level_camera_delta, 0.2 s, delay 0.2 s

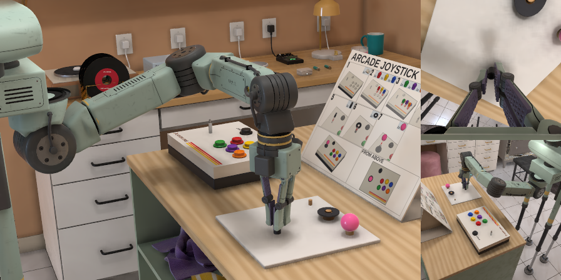R 100 560 1232, 0 100 0, 80 0 -60, 12. Base. Camera 602, -1 31 95, 100 5 0

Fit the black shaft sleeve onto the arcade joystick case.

R500471500500500500489
